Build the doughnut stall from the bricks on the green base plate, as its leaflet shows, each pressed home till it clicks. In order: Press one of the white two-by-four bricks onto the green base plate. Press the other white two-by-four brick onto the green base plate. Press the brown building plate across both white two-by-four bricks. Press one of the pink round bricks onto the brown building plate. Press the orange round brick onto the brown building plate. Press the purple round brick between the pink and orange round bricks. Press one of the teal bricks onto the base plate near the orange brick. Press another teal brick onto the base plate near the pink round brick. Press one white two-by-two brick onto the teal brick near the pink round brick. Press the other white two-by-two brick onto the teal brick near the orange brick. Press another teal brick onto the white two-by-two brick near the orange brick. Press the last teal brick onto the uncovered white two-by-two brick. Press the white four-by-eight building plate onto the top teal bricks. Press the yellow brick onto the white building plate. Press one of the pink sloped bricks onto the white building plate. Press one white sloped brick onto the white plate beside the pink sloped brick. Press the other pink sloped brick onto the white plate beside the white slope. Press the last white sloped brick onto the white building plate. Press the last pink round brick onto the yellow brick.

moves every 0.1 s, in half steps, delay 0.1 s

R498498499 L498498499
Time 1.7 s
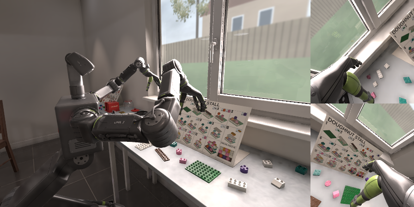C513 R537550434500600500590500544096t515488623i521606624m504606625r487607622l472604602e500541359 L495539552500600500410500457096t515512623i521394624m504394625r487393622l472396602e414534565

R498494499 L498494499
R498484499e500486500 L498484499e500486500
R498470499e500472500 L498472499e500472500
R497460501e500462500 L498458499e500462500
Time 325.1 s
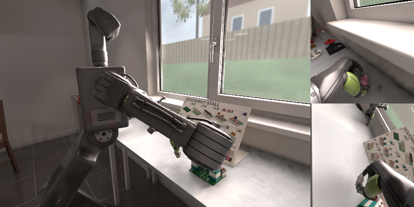C513 R524603432525597495517500599014t515527624i515568625m507544564r490541557l479540552e528546337 L510606587549586513525500403030t515484624i515422626m506456574r490460566l479461560e428584519

R508498529494510463500
R509500527492510462500m500501499r499502499l500501499
R509500527492510462500
R509500527491510464500
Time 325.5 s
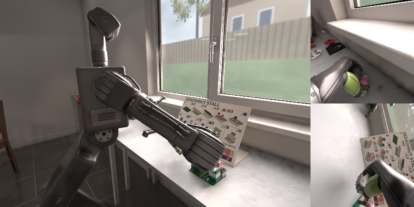C513 R527603438546588488524500597014t515527624i515568625m507545563r490543556l478541551e529553347 L510606587549586513525500403030t515484624i515422626m506456574r490460566l479461560e428584519

R509500527489510464500e502532575
R509504527487510463500e499530579
R509506527489510466500e494528575
R508514523490508470500
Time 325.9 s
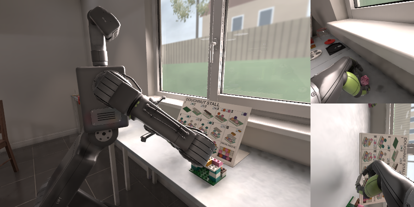C513 R530603445568569476533500595015t515527624i515568625m507545563r490543556l478541551e528563367 L510606587549586513525500403030t515484624i515422626m506456574r490460566l479461560e428584519

R507520519491506475500
R505524512495504482500
R501526504497502489500
R500526500
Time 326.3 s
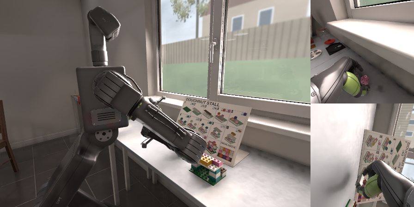C513 R532607448576558471536500593015t515527624i515568625m507545563r490543556l478541551e526566374 L510606587549586513525500403030t515484624i515422626m506456574r490460566l479461560e428584519

R500520500
R499514498
R499510498
R499506498t501519495
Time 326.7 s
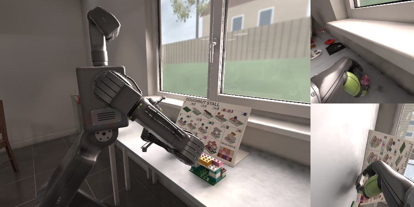C513 R532612448577557470536500593015t515527624i515568625m507545563r490543556l478541551e525568375 L510606587549586513525500403030t515484624i515422626m506456574r490460566l479461560e428584519

R496502499
hold
hold
hold
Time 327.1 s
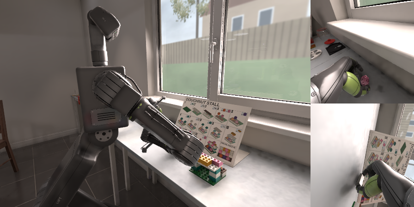C513 R531612448577557470536500593015t515527624i515567625m507545563r490543556l478541551e524569375 L510606587549586513525500403030t515484624i515422626m506456574r490460566l479461560e428584519

R496498499t501510498i502490498
R494498500t500499500i500499500
Rt500498500i500502500
R499494498t500499500i500501500
R501490498t500499500i500502500
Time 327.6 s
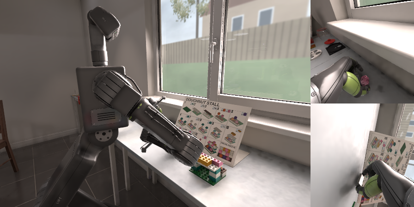C513 R531612448577557470536500593018t515524624i515569625m507545563r490543556l478541551e524569375 L510606587549586513525500403030t515484624i515422626m506456574r490460566l479461560e428584519

R501486498t500496500i500504500
R499472498t500492500i500507500m500499505r500498504l500499504e512488503
R499458498501496502500t500494500i500505500m500498507l500499503
R499454496504486509500i500503500m500499508r500498507l501498506
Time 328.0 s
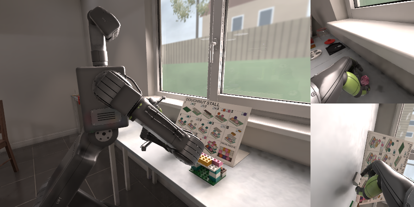C513 R531608448577557471535500594025t515519624i515575625m507545565r490542558l478541553e526566375 L510606587549586513525500403030t515484624i515422626m506456574r490460566l479461560e428584519

R502458494504476516500m500500506r500500504l501500503
R502468494505470518500m500500505r500500504l500500503
R500476494505468520500l500500502
R500480494503468519500r500500502
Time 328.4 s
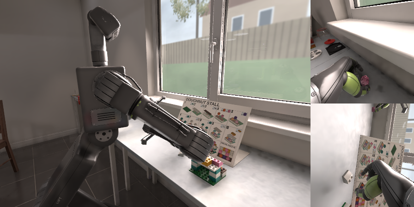C513 R531600448573567487517500598027t515517624i515576625m507544573r490541563l478540557e531558364 L510606587549586513525500403030t515484624i515422626m506456574r490460566l479461560e428584519

R502484494501466519500r500500502e520442443
R502486494500466521500l501500501e517438447
R502488494500468523500r500499501e512440449
R502490494498468522500r500499501e509442459
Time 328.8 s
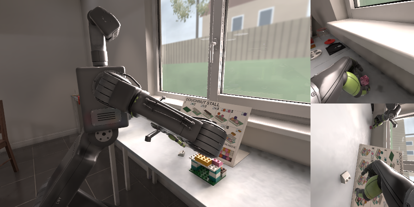C513 R531598448564577505492501600027t515517624i515576625m507543574r490541565l478540559e535545352 L510606587549586513525500403030t515484624i515422626m506456574r490460566l479461560e428584519

R504490495497468520500l500499501e511440468
R503492497497468520500
R501492498494466521500
R501494498494466521500
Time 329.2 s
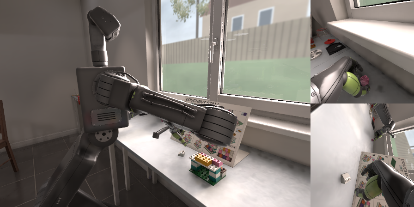C513 R531597448549586516468501595027t515517624i515576625m507543574r490540566l478539560e538532348 L510606587549586513525500403030t515484624i515422626m506456574r490460566l479461560e428584519

R502494499493468519500
R501496498494474515500
R500496500494478513500e518412547 Le498500499
R499498498492480512500e514408560
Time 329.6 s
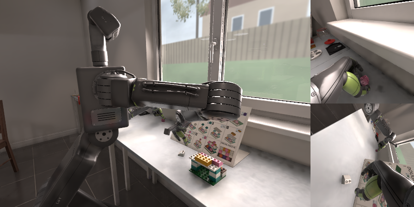C513 R531596448535591520449500586027t515517624i515576625m507543574r490540566l478539560e540520350 L510606587549586513525500403030t515484624i515422626m506456574r490460566l479461560e428584519

R502498499491482510500e508432552
R502500499493484509500
R500498500494484507500
R497500497493484509500
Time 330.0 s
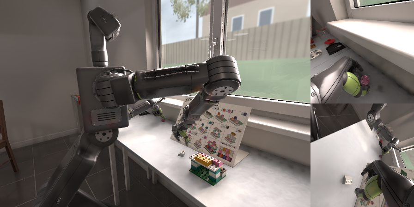C513 R531596448526595520438501579027t515517624i515576625m507543574r490540566l478539560e542507359 L510606587549586512525500403030t515484624i515422626m506456574r490460566l479461560e428584519

R499502498491480510500
R501504498488472513500
R500504500486468515500
R499506502484466512500
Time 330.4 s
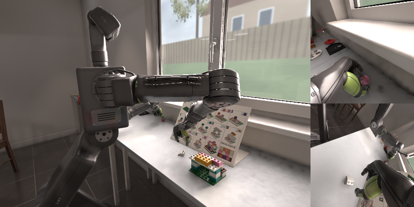C513 R531597448514598515424500565027t515517624i515576625m507543574r490540566l478539560e543518360 L510606587549586513525500403030t515484624i515422626m506456574r490460566l479461560e428584519

R499510502485466510500e508520554
R499516502483466510500e506516560
R500524500483472508500e503520555
R500530500488478507500e501522550
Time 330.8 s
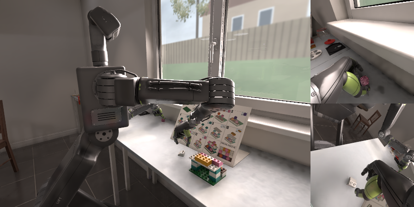C513 R531600448504600507412500547027t515517624i515576625m507543574r490540566l478539560e544521369 L510606587549586513525500403030t515484624i515422626m506456574r490460566l479461560e428583519

R499526498493486504500e499518533
R499516498
R499510496
hold
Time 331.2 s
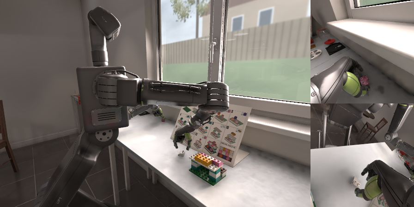C513 R531605448500600501407500536027t515517624i515576625m507543574r490540566l478539560e544524376 L510606587549586513525500403030t515484624i515422626m506456574r490460566l479461560e428584519

hold
hold
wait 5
R496510499498504499500
R494522498498510499500
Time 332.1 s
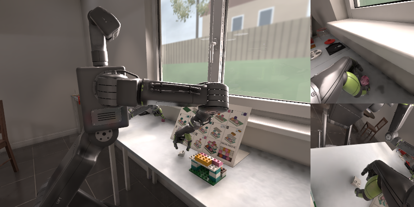C513 R531606448500600501407500537027t515517624i515576625m507543574r490540566l478539560e544525376 L510606587549586513525500403030t515484624i515422626m506456574r490460566l479461560e428584519

R494528498
R497528497t500505500i500495500
R499520498
R501510498t500505500i500495500
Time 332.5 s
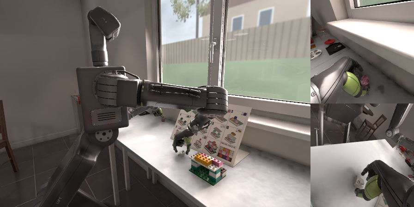C513 R530612448500600499409500541026t515518624i515575625m507543574r490540566l478539560e544528377 L510606587549586513525500403030t515484624i515422626m506456574r490460566l479461560e428584519

Rt500504500i500494500
Rt500504500
Rt500504500i500494500
Rt500505500i500493500
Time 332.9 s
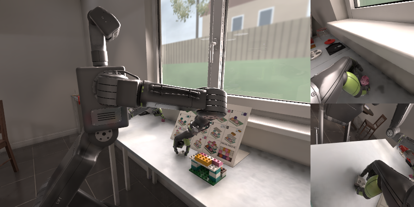C513 R530613448500600500409500541018t515524625i515570626m507543574r490540566l478539560e543529377 L510606587549586513525500403030t515484624i515422626m506456574r490460566l479461560e428584519

Rt500501499i500497499
Rt500506499i501492498m499500499r500500499l501501499
Rt501512497i502487496m500500497r500500497l501500497
Rt501515496i502485496l501501497
Rm500500497r500500497
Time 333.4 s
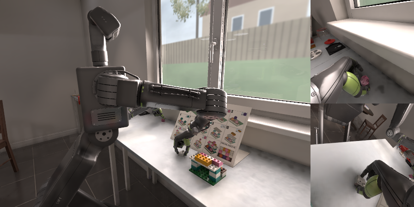C513 R530613448500600500409500541014t515526624i515567625m507544572r490540564l479539557e543529377 L510606587549586513525500403030t515484624i515422626m506456574r490460566l479461560e428584519

R499496498t501515496i502485496m500500497r500500497l501501497
R499492498t501514497m500500497
R499486498m500500497r500500497
R499480498m500500497r500501497l500500498
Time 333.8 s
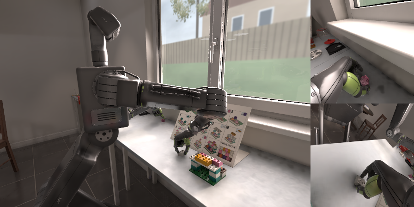C513 R530612448500600500409500541011t515528624i515564625m507544569r490540561l479540555e543529377 L510606587549586513525500403030t515484624i515422626m506456574r490460566l479461560e428584519

R499468498t501513497m500500497l500500498e504478501
R501456498500502500500
R502450492500514500500i501494499m500500497r500501498l500501498
R506452485500526500500i501493498m500501498
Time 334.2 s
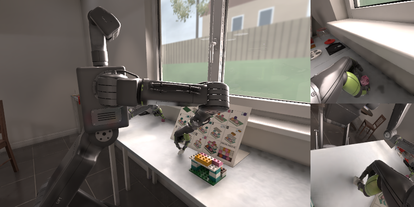C513 R530604448500600499409501542000t515536623i516557623m507544565r490541558l479540553e544524375 L510606587549586513525500403030t515484624i515422626m506456574r490460566l479461560e428584519

R510460480500534500500i501492498
R508470479502536501500t501508498i502491497r500501499l500501499e496474453
R508476479502538501500m500501499e496472455
R510478480500538500500t501509497
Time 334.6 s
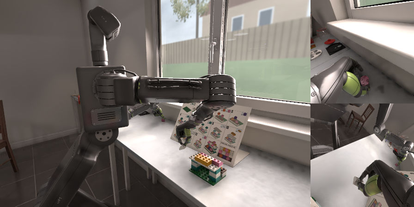C513 R532597444500600500423500564000t515536623i517556623m507545563r490542557l478542551e544518365 L510606587549586513525500403030t515484624i515422626m506456574r490460566l479461560e428583519

R508482479500538500500t501509497i501491497r499501499
R510482480500538500500t501504499i500496499m500500501r499501500
R510484480500538500500t500501500i499498500m500499502r500500501l501499502
R510482480500536500500m500499504r500499503l501499503e490470470
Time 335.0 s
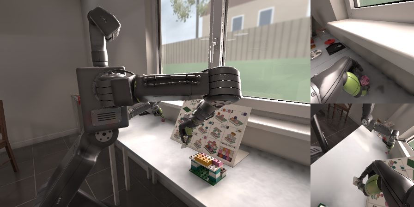C513 R534593440500600499444501583000t515536623i517556624m507545563r490543556l478542551e542513356 L510606587549586513525500403030t515484624i515422626m506456574r490460566l479461560e428584519

R508484479500536500500t500503499i500497499e488466470
R508484479500536500500t501504499m500500503r500499502l500499502e487484465
R508486479500538500500e486494463
R507484481502538499500r500500501e484496460
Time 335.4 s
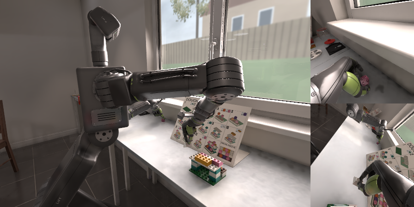C513 R536590436500600499469500595000t515536623i516556624m507544567r490542559l478540554e539507349 L510606587549586513525500403030t515484624i515422626m506456574r490460566l479461560e428584519

R508486479500538500500e484502462
R509484482500538500500i500496499e484506462
R509488482500538500500e484506467
R508488479500538500500e485496471
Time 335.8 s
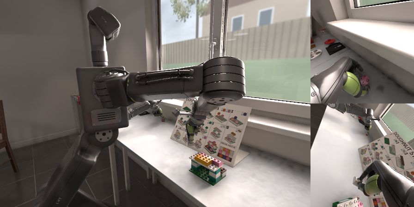C513 R539587432500600500497500600000t516536623i516556624m507544567r490542560l478540554e536507340 L510606587549586513525500403030t515484624i515422626m506456574r490460566l479461560e428584519

R508488479500538500500
R508488479500538500500
R508490479500538500500
R509488482500538500500
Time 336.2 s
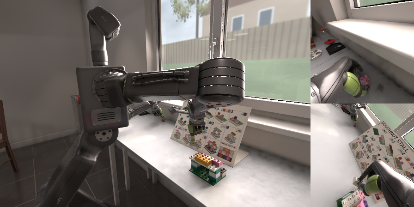C513 R541585428500600500526500597000t516536623i516555624m507544567r490542560l478540554e532508334 L510606587549586513525500403030t515484624i515422626m506456574r490460566l479461560e428583519

R509488482498538499500
R507490481498538499500
R507492481500538500500
R510496480500538500500
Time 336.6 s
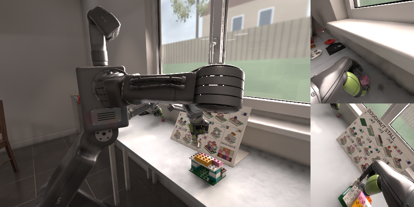C513 R543583424500600499552500585000t516536623i516555624m507544567r490542560l478540554e530511330 L510606587549586513525500403030t515484624i515422626m506456574r490460566l479461560e428583519

R510500480500538500500
R507504481500536500500
R504512485500530500500t500503500i500498500e503508503
R503518488500522500500t499499502i499502502m499499507r500499506l501499505e506504508
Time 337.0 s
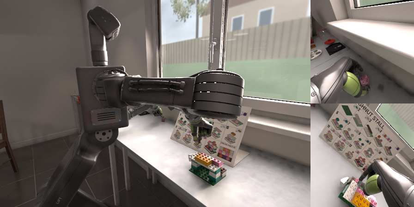C513 R545584420500600500573500568000t516539622i517553623m507544567r490542560l478540554e529514329 L510606587549586513525500403030t515484624i515422626m506456574r490460566l479461560e428583519

R502512494t499499502e504504507
Rt499501501i500500501r500499505
R499498498501500498500t499504500i500497500
Rt500505500i501496500
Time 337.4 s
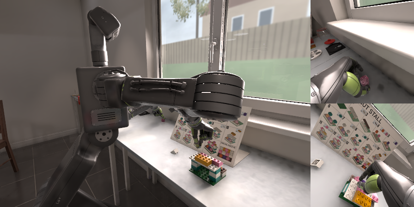C513 R546586419500600500578500563000t515539624i516554625m506543574r490540566l479539559e530514330 L511606587549586513525500403030t515484624i515422626m506456574r490460566l479461560e428584519

R498498499t500503499i500498499
Rt501509497i501491497m500500498r500500498l500500499
Rt501508497i501492497m500500497l501500498
R496486501502500501500t501503499i501497499r500500498
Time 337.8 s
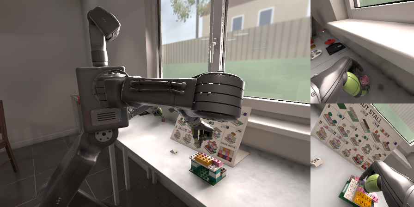C513 R546586419500600500578500563000t515541624i517552625m506543573r490540565l479539559e530515330 L510606587549586513525500403030t515484624i515422626m506456574r490460566l479461560e428584519

R494470507505500504500t500490501i499510501m501500500r499500500l501500500
R487472517512502510500t500478501i498522501m500500502r500500502l500500502
R477490529520502516500t500477500i498523500m500500503
R473508538526502520500
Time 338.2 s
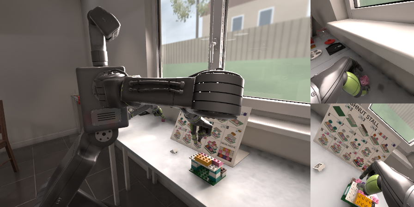C513 R543582423494599509578499562017t515524625i515570626m506543574r490540566l479539559e529514329 L510606587549586513525500403030t515484624i515422626m506456574r490460566l479461560e428584519

R472520542527502522500
R471526544529502523500
R469528543530502521500
R469528543530502521500
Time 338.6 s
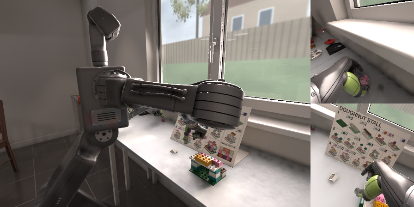C513 R537586432480594527579500561028t515517624i515576625m506543574r490540566l479539560e530519330 L510606587549586513525500403030t515484624i515422626m506456574r490460566l479461560e428584519

R470530541530502521500
R470530541530502521500
R469530543527502522500
R469534543528502520500
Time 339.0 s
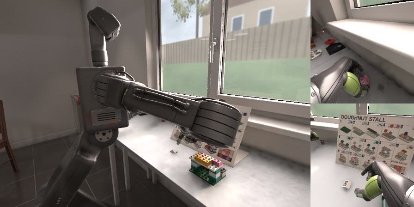C513 R529593444464580548580500560028t515517624i515576625m506543574r490540566l479539560e530532333 L510606587549586513525500403030t515484624i515422626m506456574r490460566l479461560e428584519

R467538543530502521500
R474544534524502517500
R483546522518502511500
R490534512
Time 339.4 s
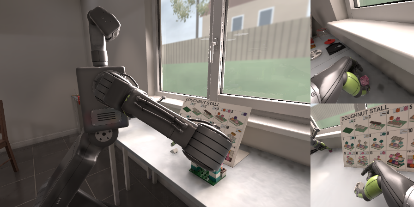C513 R524601452456566560581500559028t515517624i515576625m506543574r490540566l479539560e527545335 L510606587549586513525500403030t515484624i515422626m506456574r490460566l479461560e428584519

R495518503504500501500
R498506499
hold
hold
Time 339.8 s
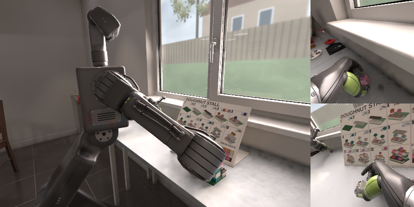C513 R523605453455564562581500559028t515517624i515576625m506543574r490540566l479539560e524551336 L510606587549586513525500403030t515484624i515422626m506456574r490460566l479461560e428584519

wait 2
R494510498500498500500
R492522500500494500500
R494526500
R498522499t500505500i500495500
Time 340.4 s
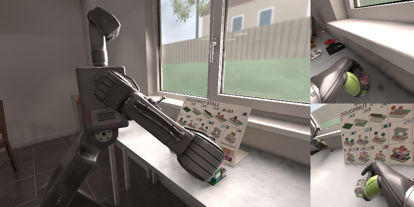C513 R522608453454564561580500560028t515517624i515576625m506543574r490540566l479539560e524552337 L510606587549586513525500403030t515484624i515422626m506456574r490460566l479461560e428584519

R499514498
R499506498t500505500i500495500
R498502499t500504500i500495500
Rt500504500i500495500
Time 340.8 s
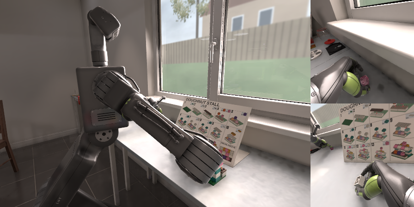C513 R522611453453564561579500561021t515521624i515572625m506543574r490540566l479539560e523554338 L510606587549586513525500403030t515484624i515422626m506456574r490460566l479461560e428584519

Ri500495500
Rt500504500i500495500
Rt500502499i500496499
Rt500509498i501490497m500500498r500500498l500500498
Rt501515496i502484495m500500497r500500497l500500497
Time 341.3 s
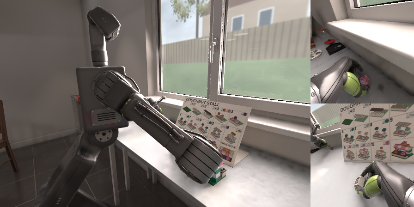C513 R522611453453564561579500561016t515524624i515568626m506543574r490540566l479539560e523554338 L510606587549586513525500403030t515484624i515422626m506456574r490460566l479461560e428584519

Rt501517496m500500497l501500497
R499496498t502518496i503485496m500500497r500500497l501501497
R499480498m500500497r500500497
R500462500499498498500m500500497l500500498e522464502
